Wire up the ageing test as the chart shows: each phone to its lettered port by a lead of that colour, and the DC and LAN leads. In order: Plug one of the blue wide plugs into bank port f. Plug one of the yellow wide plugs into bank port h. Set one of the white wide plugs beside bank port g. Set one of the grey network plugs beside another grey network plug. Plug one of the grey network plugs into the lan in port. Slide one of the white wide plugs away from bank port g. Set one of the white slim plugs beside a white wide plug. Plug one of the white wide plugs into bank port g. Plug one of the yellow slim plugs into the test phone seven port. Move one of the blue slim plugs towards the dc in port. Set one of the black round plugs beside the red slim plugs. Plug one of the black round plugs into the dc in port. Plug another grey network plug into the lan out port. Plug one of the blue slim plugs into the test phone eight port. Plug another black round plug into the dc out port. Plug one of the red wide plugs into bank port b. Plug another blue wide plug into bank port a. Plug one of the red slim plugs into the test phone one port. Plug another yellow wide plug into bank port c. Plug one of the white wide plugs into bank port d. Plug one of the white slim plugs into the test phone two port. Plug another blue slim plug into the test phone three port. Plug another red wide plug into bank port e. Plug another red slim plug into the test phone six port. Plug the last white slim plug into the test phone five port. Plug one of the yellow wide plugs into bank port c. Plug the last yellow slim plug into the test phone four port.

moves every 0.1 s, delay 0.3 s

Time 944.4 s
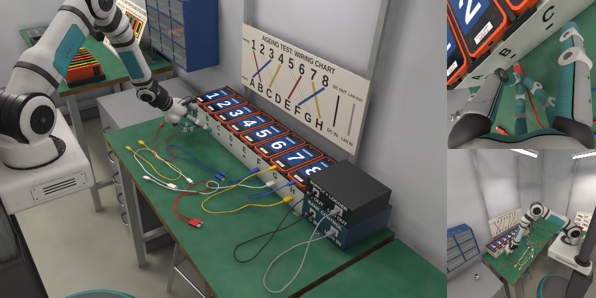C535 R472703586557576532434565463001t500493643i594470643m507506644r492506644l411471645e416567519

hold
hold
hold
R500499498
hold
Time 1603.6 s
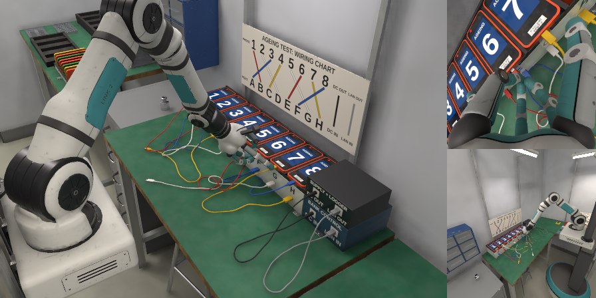C535 R523690514560577523426564478003t500493644i599468640m508508645r494508645l400468640e457558448

Rt500502499i494502503l499500499
Ri495502503r503497498l501500500
Ri496501502l502501501
Rm496498498l505502503
Rl506502504
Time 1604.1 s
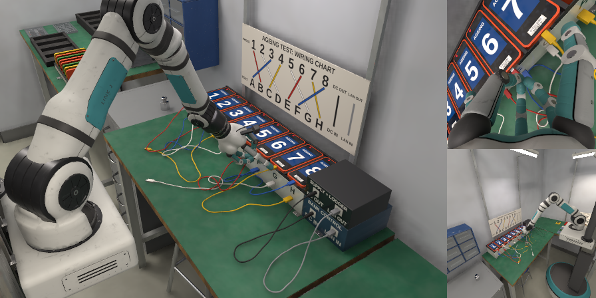C535 R523690514560577523426564478001t500495643i593470643m507507645r493508645l399467639e457558449

Ri499501501l506502503
Rl504501502
hold
Ri499500500l503501501
hold
Rl503501501
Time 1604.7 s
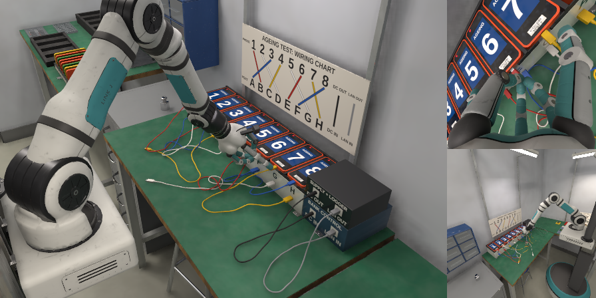C535 R523690514560577523426564478001t500495643i590471645m507507645r493508645l407470643e457558449

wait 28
R500498498500499496500
R500498498500497493500
R500498499501496490500
R500497500502495489500
R500497500504493488500r503496497
R501497500505493489500
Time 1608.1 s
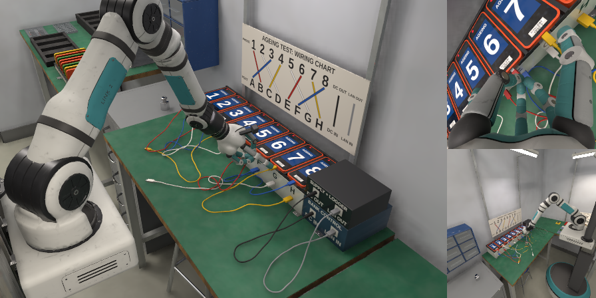C535 R523690514563574524430567476001t500495643i589471645m507507645r493508645l411471645e457559449

R501498500503495494500m496498498
hold
hold
R501499500501500499500
hold
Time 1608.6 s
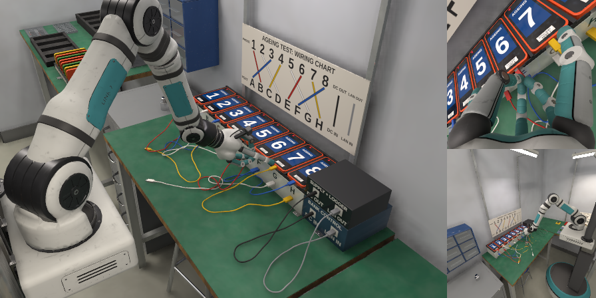C535 R523689514572561534445579473002t500495643i589471645m508507645r494510646l411471645e456560451

hold
R502498499
hold
Rr503495497
Rt500499500i503499498m497500499r502496498l497499499
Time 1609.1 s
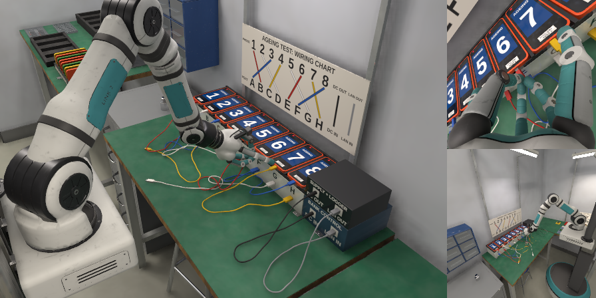C535 R523689515572560535446580473002t500495643i589471645m508507645r493510646l411471645e456561451

Ri506498497l495498498
Ri507498497l494498497
Ri505498497l495498497
Ri503499498
hold
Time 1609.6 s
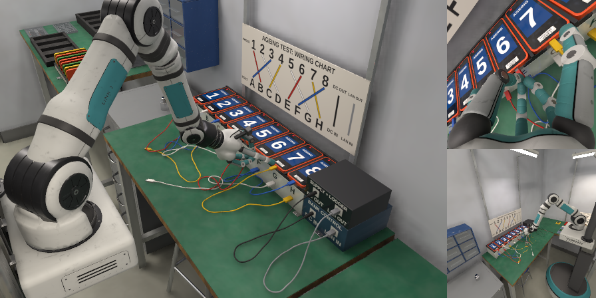C535 R523689514572560535446580473003t500494643i591470644m508507645r494510646l408470644e456560451

Rt500500501l499500499
Ri501500500l499500499
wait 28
R501498500501499499500
R501497500501498498500
R501496499502497496500
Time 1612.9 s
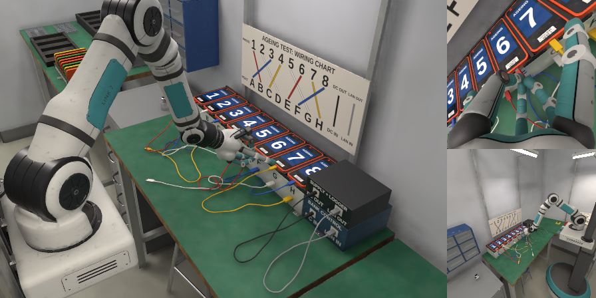C535 R523689514572560535446580473003t500494644i598468641m508507645r494510646l402468640e456560451

R502496500503496495500
R502498500503496495500
R502498500503496495500
hold
R503497501502499498500
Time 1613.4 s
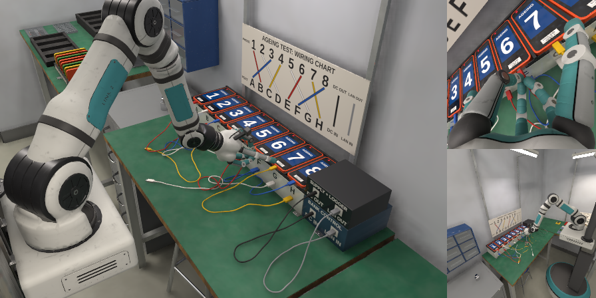C535 R523688515573556540452583473004t500494644i598468641m508508645r493510646l402468640e457561451

hold
hold
hold
hold
hold
hold
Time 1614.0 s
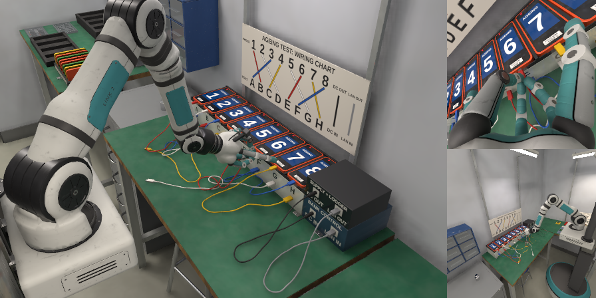C535 R523688515573552544455585473004t500494644i598468641m508508645r493510646l402468640e458562451

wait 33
R503499501501500498500
R504499502502499496500
R505499502503499495500
R506499502504499494500
R506499502504499494500
R505499502504500495500
R505498502503500496500
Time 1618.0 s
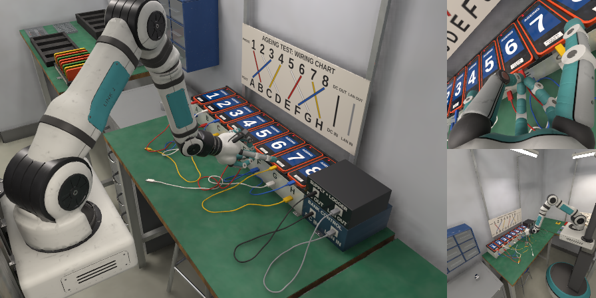C535 R523688515575549545458587474004t500494644i598468641m508508645r493510646l402468640e458563452

R505498502
hold
hold
hold
hold
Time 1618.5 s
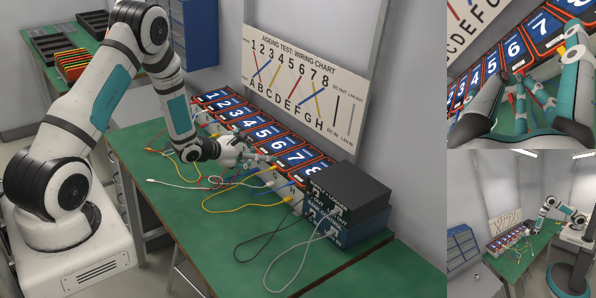C535 R524688515577541548465591478003t500494644i598468641m508508645r493509645l402468640e459566454

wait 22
R502498500502501497500
R500499498504501494500l500500501
R499500498i499500500l501500501
R498499497500500499500t500501499m497499499
R498497497499500502500t500499500i503499498m498500500r502499499l497499498
R498497497499500503500t500495502i510497493m500502501r500502501l489497493
R499497498499500503500t500491503i515495489m503505502r497505502l488496491
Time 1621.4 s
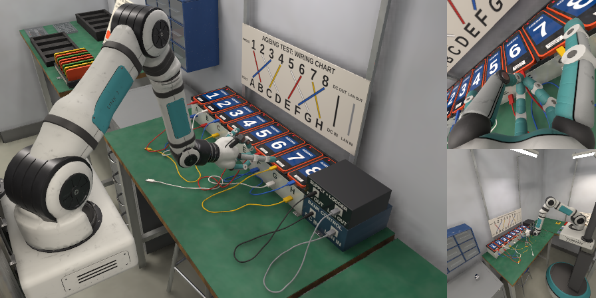C535 R523688515579536549469593481002t500494644i597469641m508507645r493508645l402468641e459568456

R499498498498500503500t500494502m502504502r498504502l489497491
R499497498498500503500t500493501i507498494m503505501r497505501l496499496
R499496498498500503500t500498500m501502500r499502500
R497493497495500507500t500496500m502504500r498504500l496499496
R495489496493500511500t500499500m501502500r499502500l496498497
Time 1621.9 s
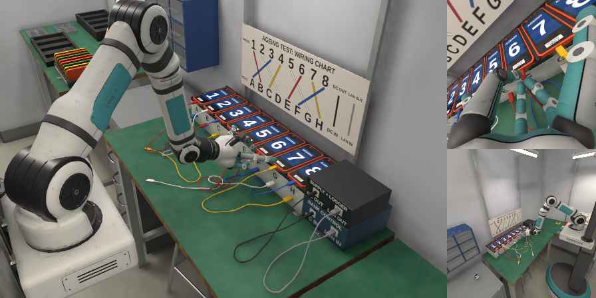C535 R523687514578541548465591478011t500486647i610464632m508511646r492510646l393465634e458565454

R493484494492501514500t500496500m503504500r497504500
R492482493491501515500t500498500m501501500r499502500l496499496
R492481495492502513500t500495500m503504500r497504500l497499497
R492481496493504511500t500497500
R492481497494505511500m501502500r499502500
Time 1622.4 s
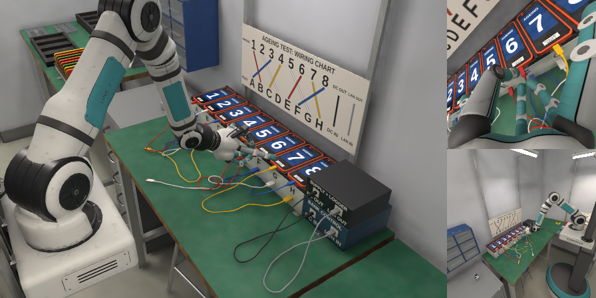C535 R520684513570557543452582470020t500482647i612464629m511515646r489515646l390464632e455556447

R492482496495504510500t500499500m501501500r499501500
R493483496496504508500
R495488497497503505500
hold
R499500498499500501500
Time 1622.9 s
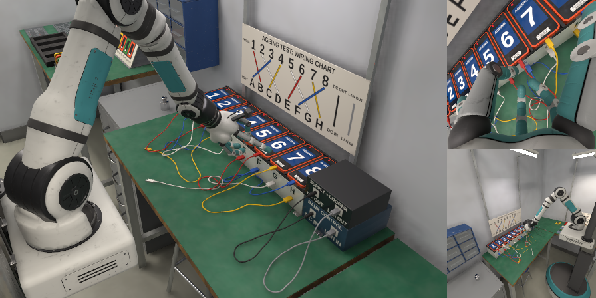C535 R516674511558575531434566465029t500478647i612464629m513518646r487518646l388463629e450545438

hold
hold
hold
B500502500
B500507500
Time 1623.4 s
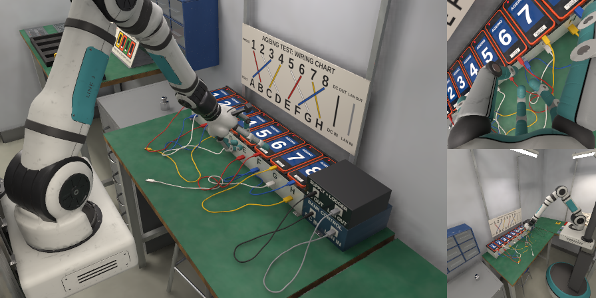C535 R514672510555579527430562464030t500477647i612464629m513518646r487518646l388463629e449544436

B500513500
B500519500
B500525500
B500531500
B500536500
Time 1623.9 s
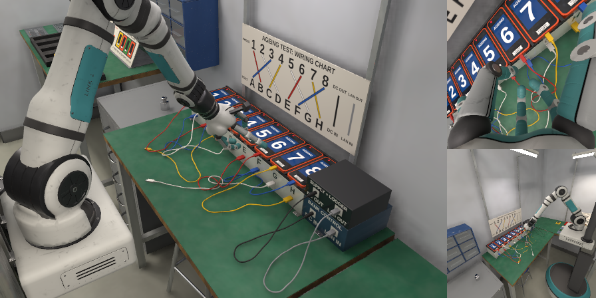C535 R513672513555579527430561464030t500477647i612464629m514518646r487518646l388463629e447544438

B500541500
B500545500
B500550500
B500554500
B500557500
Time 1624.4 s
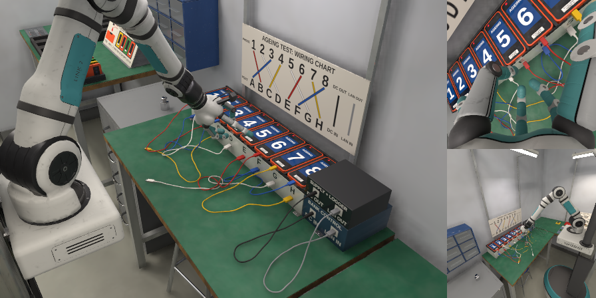C535 R503672529555579527430561464030t500477647i612464629m514518646r487518646l388463629e438544453

B500559500
B500562500
B500564500
B500564500
B500565500
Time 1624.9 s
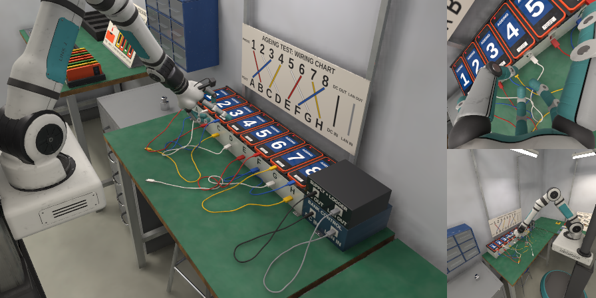C535 R487672555555579527430561464030t500477647i612464629m514518646r487518646l388463629e423544478

R500498498 B500565500
B499564500
B499563500
B500561500
B500559500
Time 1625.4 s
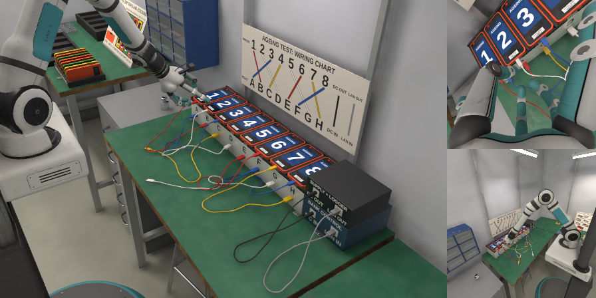C535 R468672585555579527430561464030t500477647i612464629m514518646r487518646l388463629e405544508

B500556500
B500552500
B500548500
B500544500
B500539500
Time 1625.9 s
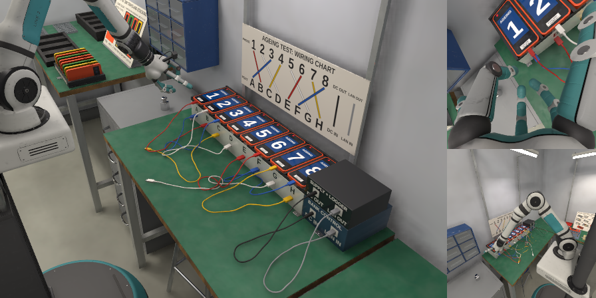C535 R453672610555579527430561464030t500477647i612464629m514518646r487518646l388463629e388544535

B500533500
B500528500
B500523500
B500517500
B500510500
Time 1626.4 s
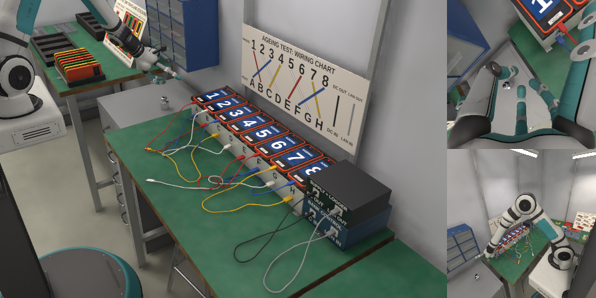C535 R440672631555579527430561464030t500477647i612464629m513518646r487518646l388463629e376544555

B500504500
hold
hold
hold
hold
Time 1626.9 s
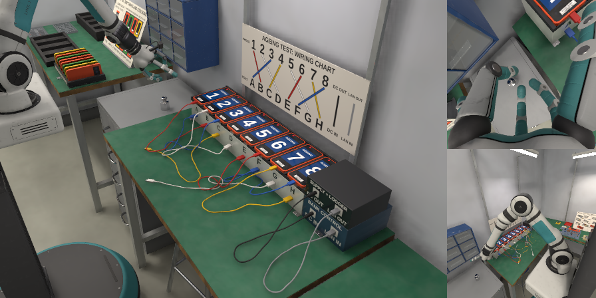C535 R437672636555579527430561464030t500477647i612464629m514518646r487518646l388463629e372544561

R500498493501504502500
R502497484503510504500
R504497473505518508500
R505497464507525511500
R505497459508529512500
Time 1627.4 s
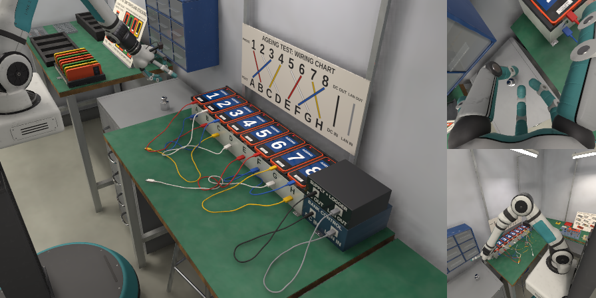C535 R437672634555580526427560468030t500477647i612464629m514518646r487518646l388463629e372543561

R504498457508530511500
R504499457508530511500
R503500457508531511500
R503501456507532511500
R502502457506532510500
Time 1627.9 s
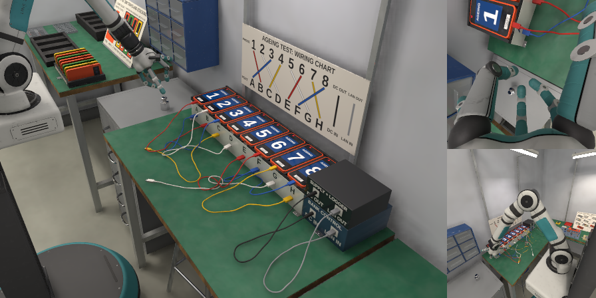C535 R440671614548587512412546516030t500477647i612464629m514518646r487518646l388463629e372539553

R501504457505532510500
R501504458505532510500
R501505458504532510500
R501506459503533509500
R500507461502533509500
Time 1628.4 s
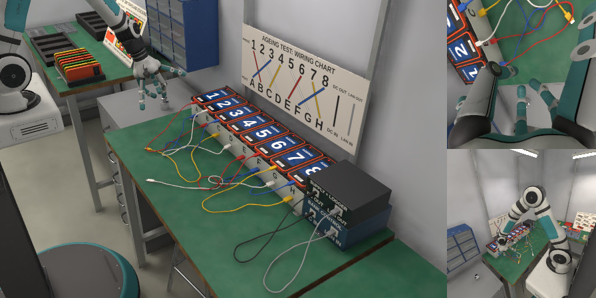C535 R441673591533594500432524569030t500477647i612464629m514518646r487518646l388463629e374536544

R499508462501533509500
R500508463500532509500
R500508464500532509500
R500509465499532509500
R499510466498532509500
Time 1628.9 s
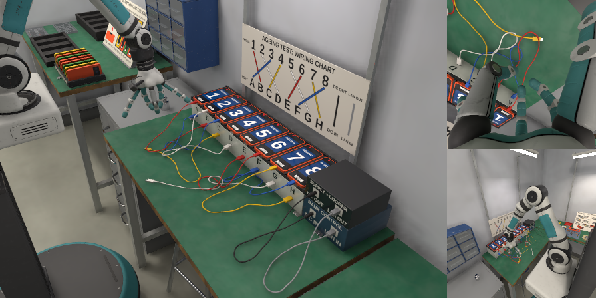C535 R440676572515598491477513597030t500477647i612464629m514518646r487518646l388463629e379536539

R500510467498532509500
R500511467497532510500
R500512467496532510500
R501513468496532510500
R501513469495532510500
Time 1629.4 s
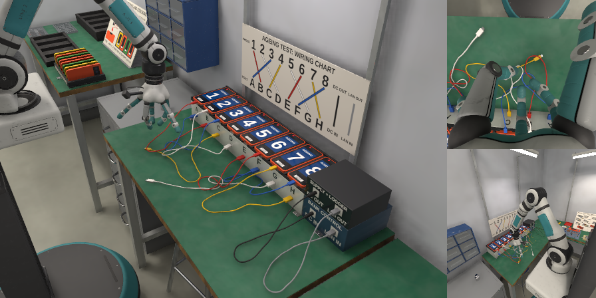C535 R439682552488599488540516590030t500477647i612464629m514518646r487518646l388463629e389539535

R501514469495531511500
R502515468494531511500
R503516468493531512500
R503517469493530512500
R504518469493529512500
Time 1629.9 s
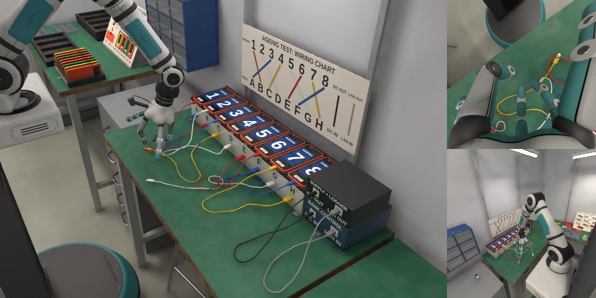C535 R439690535463593495579535551030t500477647i612464629m514518646r487518646l388463629e403548528

R504518469492528513500
R504518470492526513500
R503514477494520510500
R502509485496513506500
R500504493498506503500
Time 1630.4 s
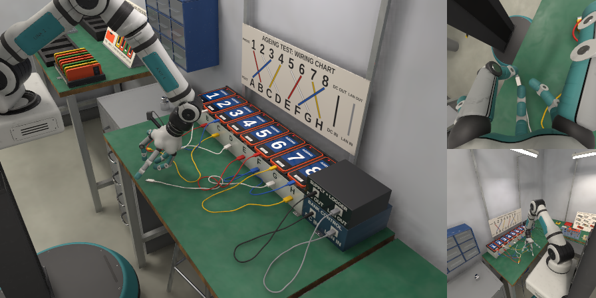C535 R441699519442581509581558498030t500477647i612464629m514518646r487518646l388463629e418563515

hold
hold
hold
hold
hold
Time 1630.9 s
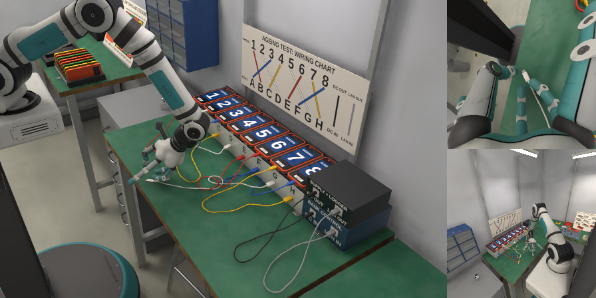C535 R442703513437576516574565482030t500477647i612464629m514518646r487518646l388463629e423571508

hold
R499499501
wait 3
R500504499500501500500
R500508499500502500500t500501500m499499500r501499500
R500511499500502500500t500503499
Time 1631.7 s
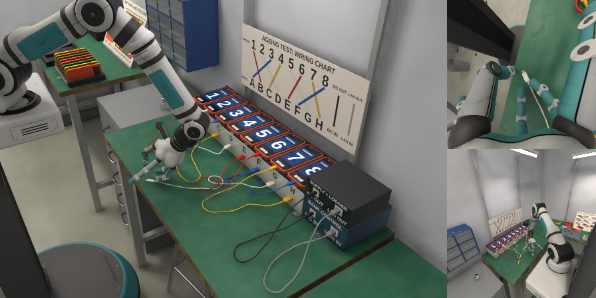C535 R442703514437576515574564482030t500477647i612464629m514518646r487518646l388463629e423571509

R500511498500502499500t500506497i496501504m497496498r503496498l505502504
R500509499500502499500t500501500i500499500m499500500r500499500l499500500
R499507500m500500501r500500501
R498506500t500499500i501500499m500500501r500500501l498499499
R498504500t500503499i497501503m498497499r502497499l505501504
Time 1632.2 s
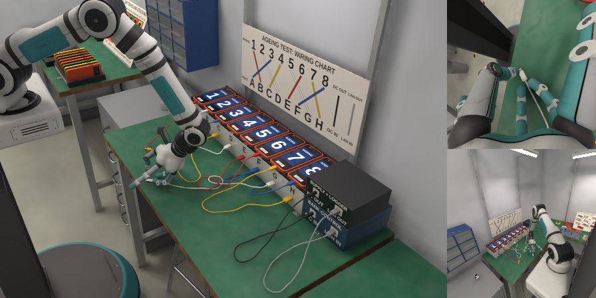C535 R443708513438577517574564480023t500481645i611464631m512516645r488516645l390464631e425574508

R498503500t500499501i501500499m500499500r501500500l501500500
R498503500t500502500i499500501m499499499r501499499l500500499
R499502500t500504498i497501503m498498499r502498499l499500500
R499502500t500504498i494502505l502501502
R499502500t500503499i494502505l504501503
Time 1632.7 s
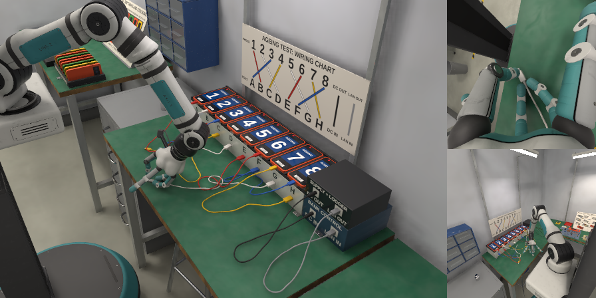C535 R442710513439577518574564479020t500481646i611464631m511514645r489514645l393465634e426576507

R500502500t500501500i494502505l505502504
R500502500i494502504m499501500r501501500
R500502499m499502501r501502501l504502503
R500502499t500501500m499502501r501502501
R500502499t500502499i495502503m499502501r501502501l504501502
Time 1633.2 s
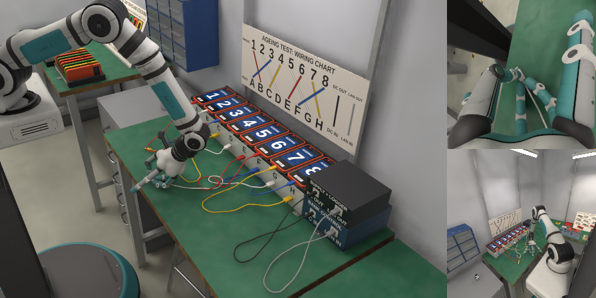C535 R443711513439577518574564479012t500485644i604466637m509510643r490510643l396466637e426577507

Ri494502504l504501502
R500501500i493502504m498503501r502503501l505501503
Rt500499501m499504502r501504502l506502503
Rt500500501i498501501m499503502
Rt500501500i498501501m499503501r501503501
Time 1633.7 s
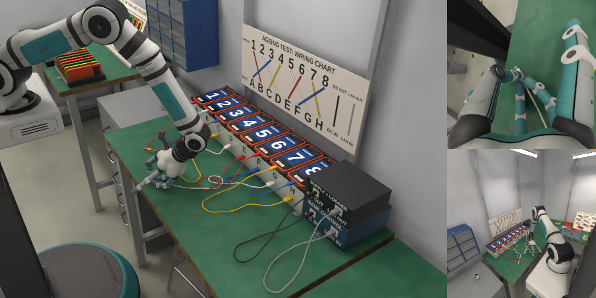C535 R443712513439577518574564479008t500487643i596469642m509507643r491507643l402468641e427578507

Rt500502499i498501501m498503501r502503501l503501501
Ri497501501l503501501
Rm498503501r502503501
Rl501500501
hold
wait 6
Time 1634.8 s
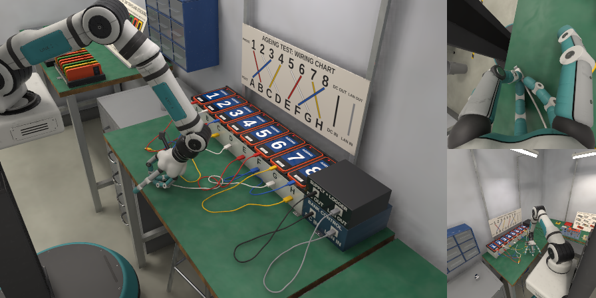C535 R443712513439577518574564479007t500488644i589471645m509507643r491507643l411471645e427578507

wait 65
Rt500501500m498502501r502502501
Rt500499501m499504502r501504502
Rt500501500m498502501r502502501
Rt500502499r503502500
Rm497501500
hold
Rr503502500
hold
hold
hold
hold
hold
hold
hold
hold
hold
hold
hold
hold
hold
hold
hold
hold
hold
hold
hold
hold
hold
hold
hold
hold
hold
hold
hold
hold
hold
hold
hold
hold
hold
hold
hold
hold
hold
hold
hold
hold
hold
hold
hold
hold
Rt500498501m499503501r501503501
R499500500t500500501m498502501r502502501
Rt500501500m498502500
Rr503502500
Rm497501500r503501500
hold
Rt500501500
hold
R499500500
hold
Rm497501500
hold
hold
Rt500501500
Rr504501500
hold
Rm497501500
Rr504501500
Rm496500500
Rt500501500r504500500
hold
Rm496500499r504500499
Rt500502499
hold
hold
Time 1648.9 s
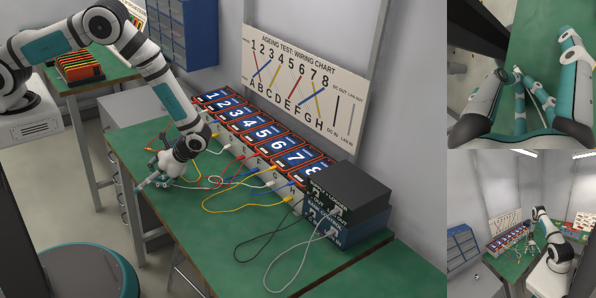C535 R444712513439577518574564479001t500493643i589471645m508505644r492505644l411471645e427578507

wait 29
R499499500
R499498500
R499497500
R498495500
R498493500
R499490500
R499487500
R499487500
R499489500
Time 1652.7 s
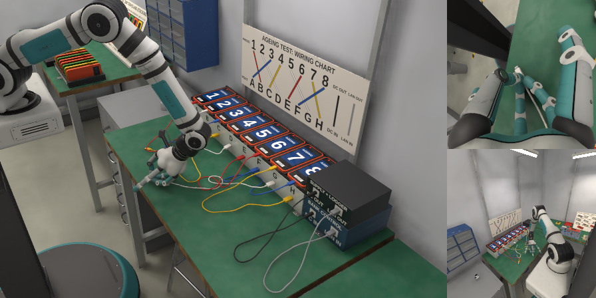C535 R443710513439577518574564479001t500493643i589471645m508506644r492505644l411471645e426577507

R499494500
R499497500
hold
hold
hold
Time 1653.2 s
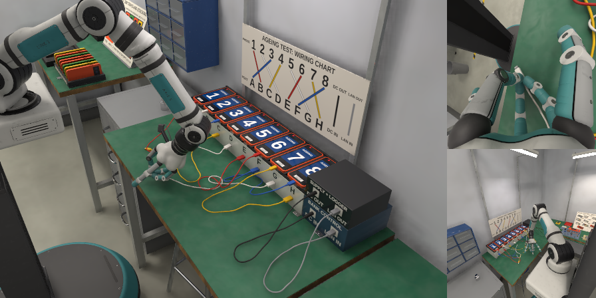C535 R443705513439577518574564479001t500493643i589471645m508506644r492505644l411471645e424573507

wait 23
R501498503500502501500
R503496507500505501500
R506493512500508501500
R508490517501511501500
R510488520501513502500
R512488521501514502500
